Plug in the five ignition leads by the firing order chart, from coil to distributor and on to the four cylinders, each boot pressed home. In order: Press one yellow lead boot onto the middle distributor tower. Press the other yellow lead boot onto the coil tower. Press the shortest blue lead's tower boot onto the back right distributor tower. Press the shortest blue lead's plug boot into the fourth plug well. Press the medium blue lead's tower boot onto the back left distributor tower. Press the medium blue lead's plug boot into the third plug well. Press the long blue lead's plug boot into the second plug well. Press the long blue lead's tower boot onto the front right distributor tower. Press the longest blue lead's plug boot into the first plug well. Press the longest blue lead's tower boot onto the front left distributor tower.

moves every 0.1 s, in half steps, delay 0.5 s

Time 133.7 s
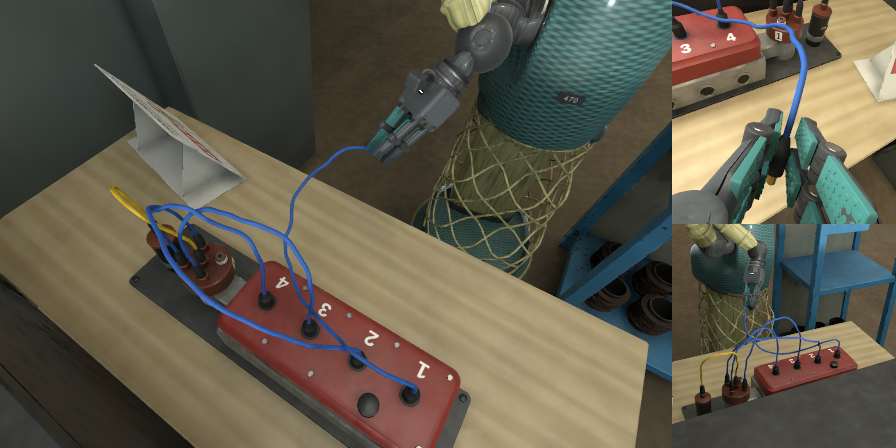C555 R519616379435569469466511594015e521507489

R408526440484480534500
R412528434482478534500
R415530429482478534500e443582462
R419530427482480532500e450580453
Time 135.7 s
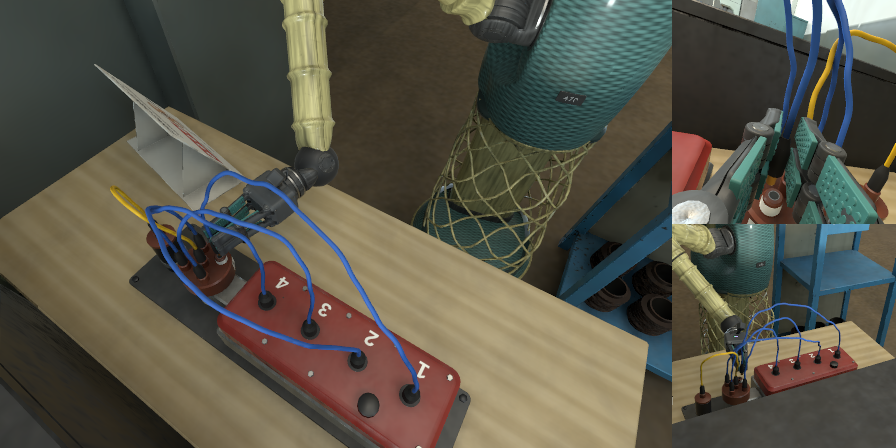C555 R454632338430506429429500570015e492548469

R500502504
R499504506498498502500
R497506508
R497506506498500502500
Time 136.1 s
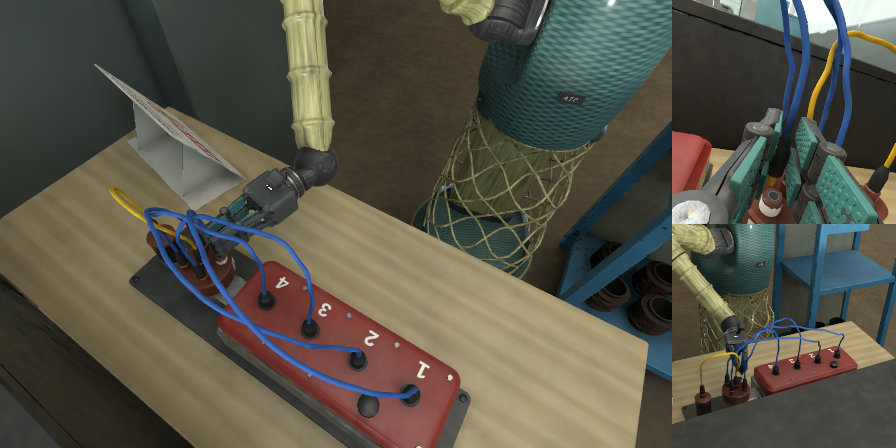C555 R454631338430506429429500570015e492548469

R498508504
R500508502
R502508500
R502510500
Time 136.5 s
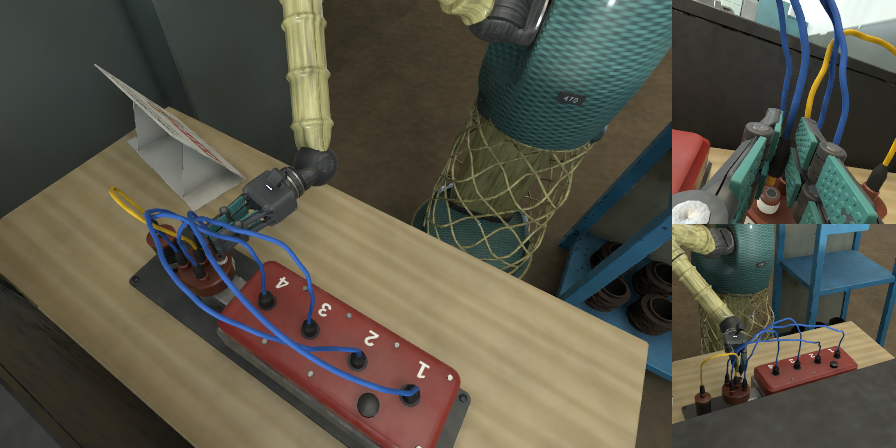C555 R453633339430505428428500570015e491550470

R502510500
R502510500
R500510500
R502514502
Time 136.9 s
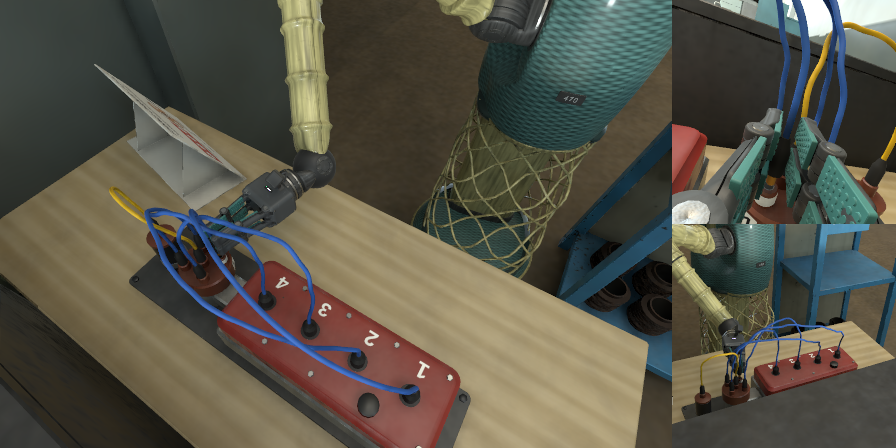C555 R453635340430504429428500570015e490551470

R502514502
R502516502
R502516502
R502520502
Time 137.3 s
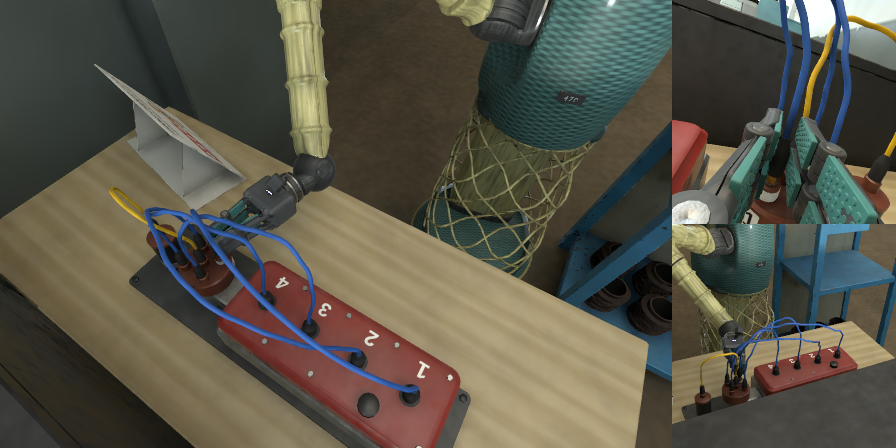C555 R453637339430503428428500570015e490553469

R500522502
R500524502
hold
hold
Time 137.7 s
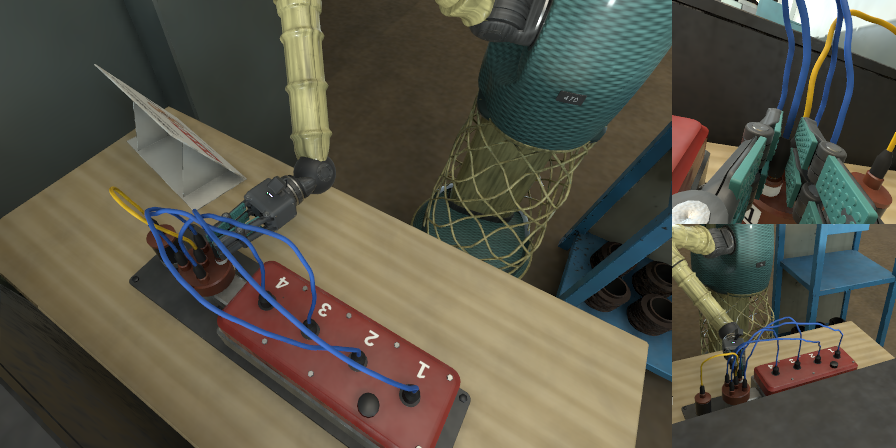C555 R453638340430502429429500570015e490554468

R500510502e504494500
R500502502e504490502
R502498500e502492504
Re502494502
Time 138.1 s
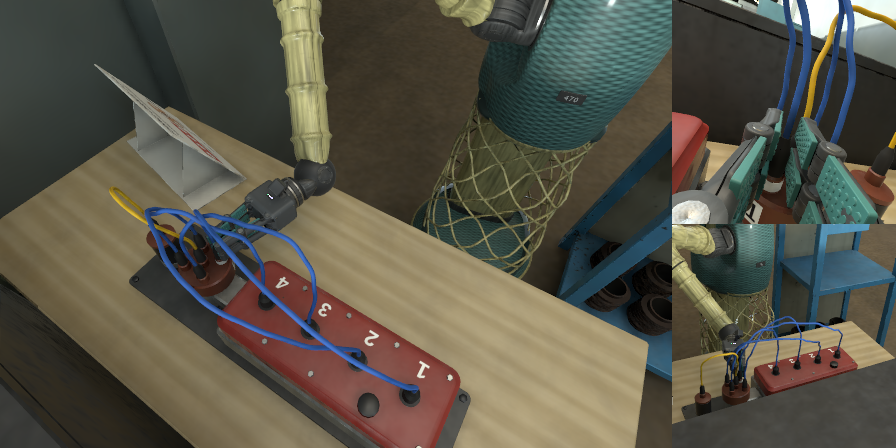C555 R453639340430502428428500570015e489555468

R502498502
hold
hold
R502498502500500500510
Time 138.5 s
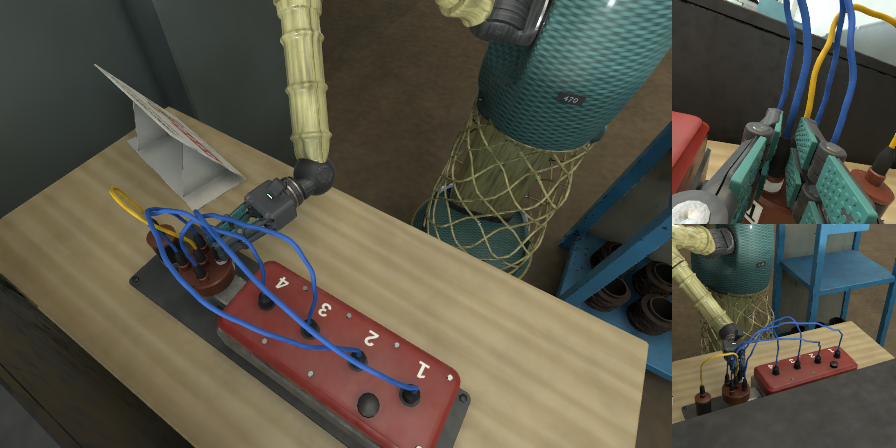C555 R453639339430504428428500570015e490554468

hold
hold
hold
hold
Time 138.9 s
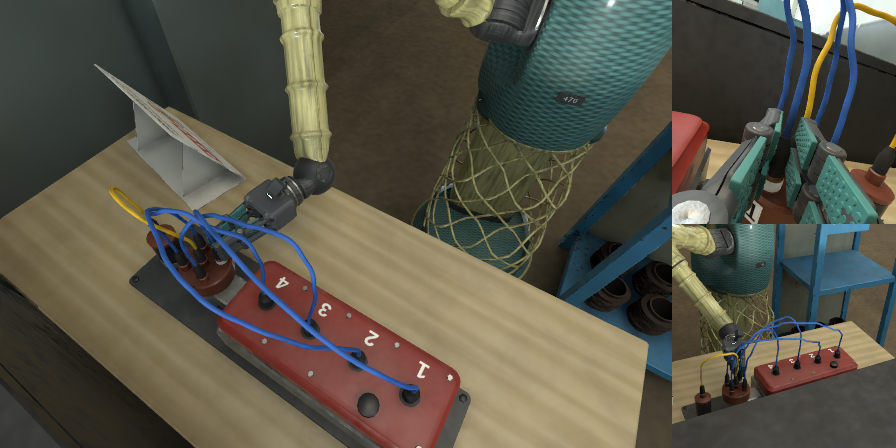C555 R452639339430504428428500570015e490553468

hold
R511494511
R523490523
R537486540
R547484553502498498540e498482553
R549484559505494489540e501476574
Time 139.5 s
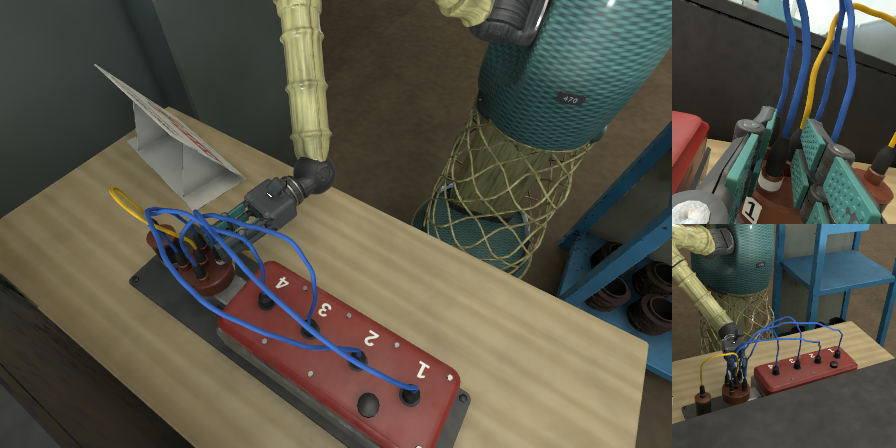C555 R453639340430504428428500570026e490553468

R547484559510490485540e496488601
R547484561514488482521e506480600
R547486559514490482500e533434561
R549486557516492480500e562392527
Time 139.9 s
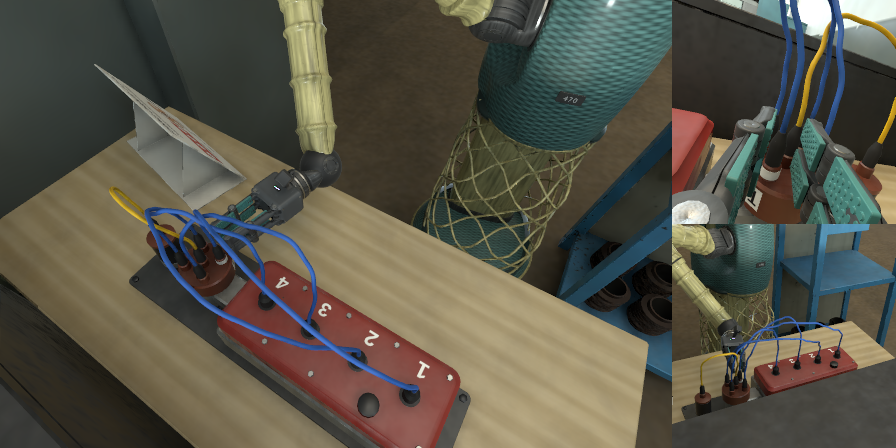C555 R458637346430504428428500570026e489551477

R553482560522496479500e573384524
R558478568526500481500e578390529
R556480566526504481500e585394518
R547482559524506481500e598388496
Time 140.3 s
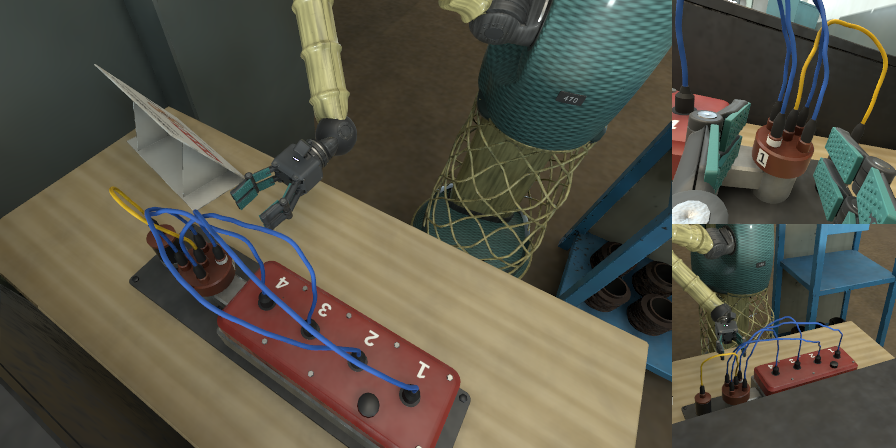C555 R469633361438519424423504564070e492543495

R538486548522508483500e615384466
R535484538521508487500e628386441
R536482532521510489500e637396430
R536476528519510490500e642408427
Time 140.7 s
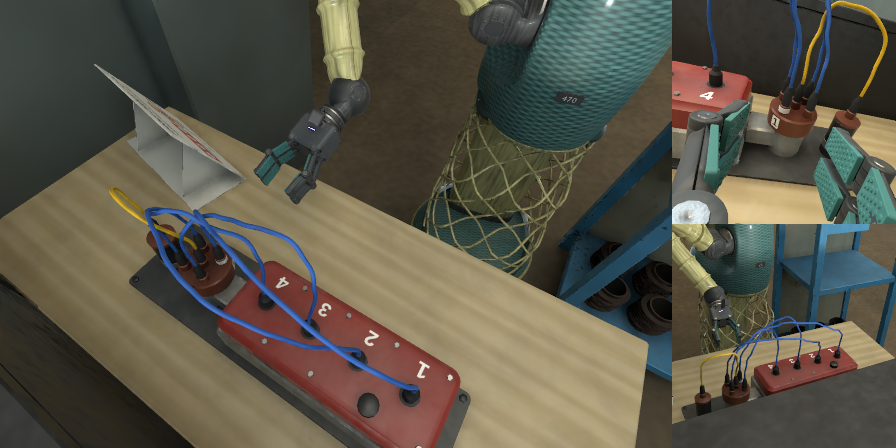C555 R480630373443538427423505563070e508520500

R531474527517510488500e650418426
R525476521513510490500e635438434
R518478516509506495500e607460449
R511484509e570476466
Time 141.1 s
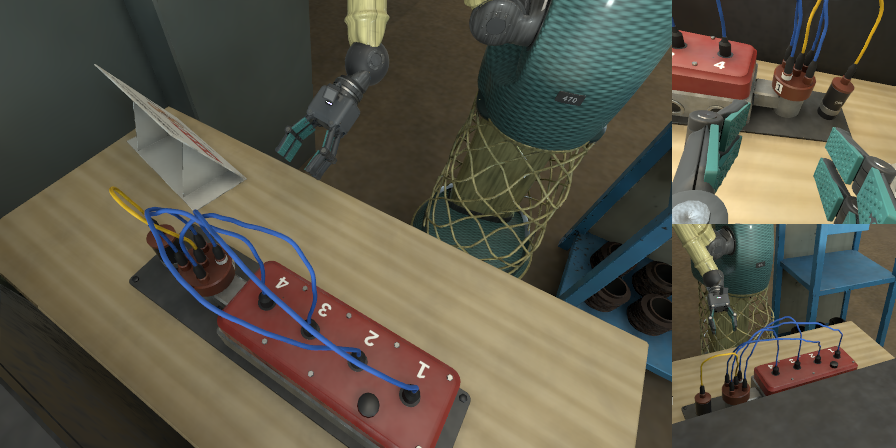C555 R488626384444554437426503567070e533498491

R502492504
hold
hold
hold
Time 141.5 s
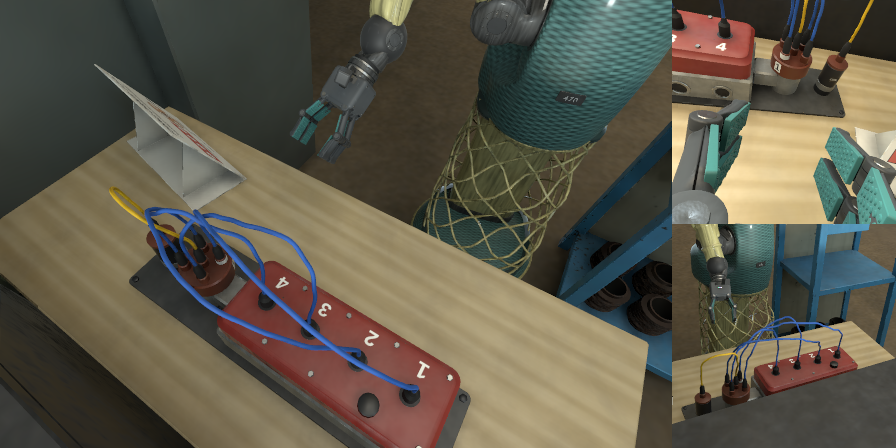C555 R495621389444564447431501573070e559484479

hold
hold
hold
hold
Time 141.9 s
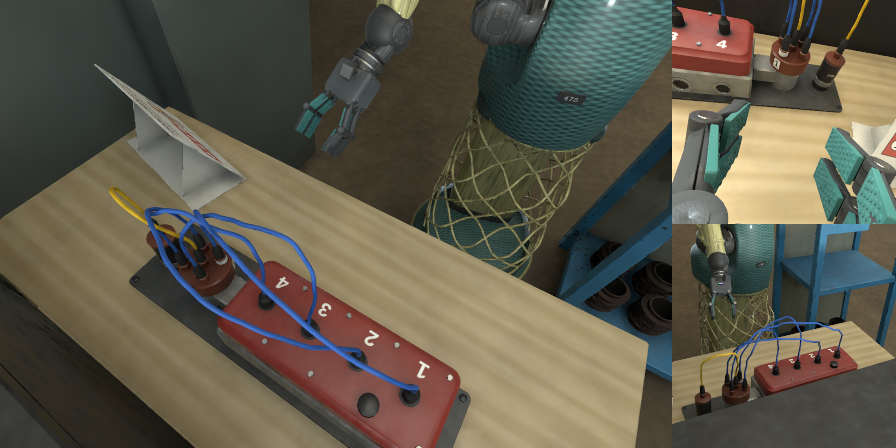C555 R495620390445564447431500573070e563483477

hold
hold
hold
hold
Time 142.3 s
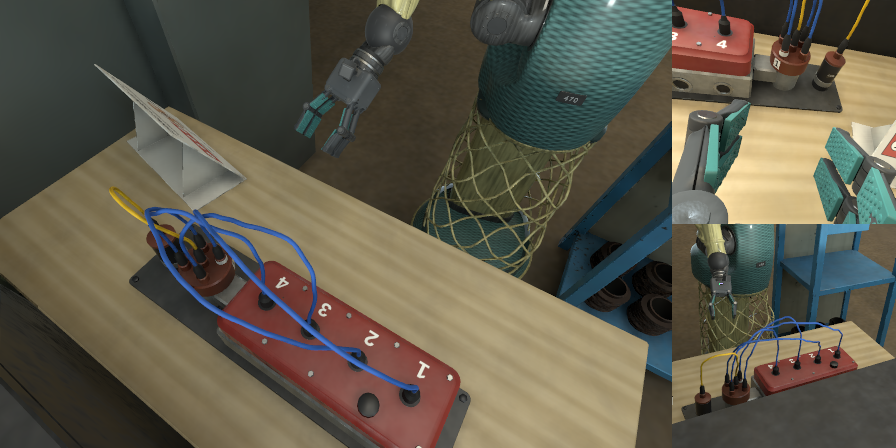C555 R495620390445564447431500573070e564483477

hold
hold
hold
hold
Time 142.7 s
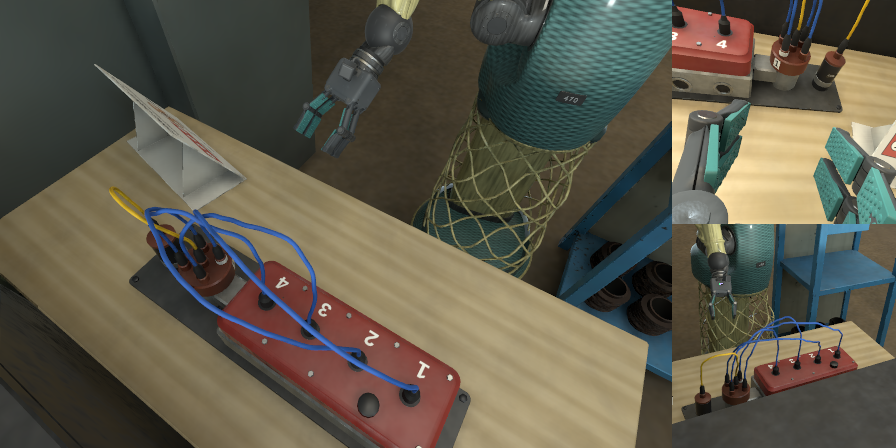C555 R495620390445564447431500573070e564483477

hold
hold
hold
hold
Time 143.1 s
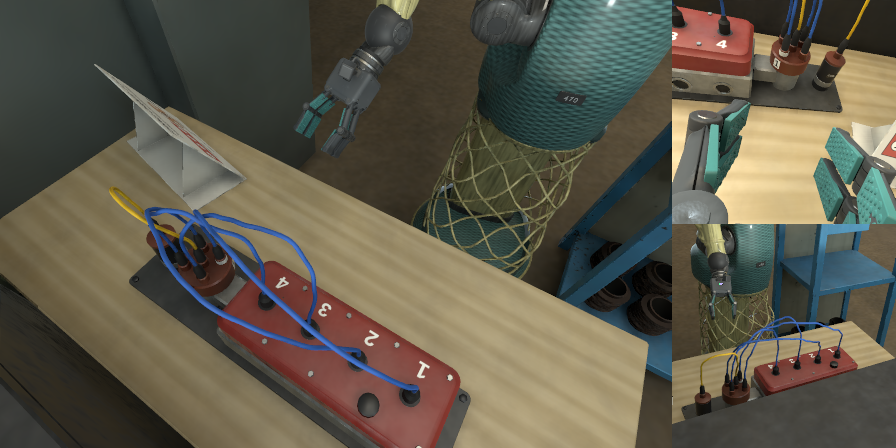C555 R495620390445564447431500573070e564483477

done
